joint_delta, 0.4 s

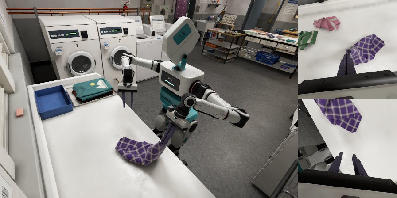R joints 108 22 -93 89 -74 87 11, 484 -48 1039, 6 10 -99, 82 -57 -1, 41. L joints 105 75 -83 113 -95 87 38, 491 366 1071, 46 0 -89, 0 -100 1, 3. Torso joints 354. Base. Camera 916 750 1731, -50 -65 -57, -81 58 6

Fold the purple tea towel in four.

R497467495469501508500500 L498514474479500490465501 B500500500
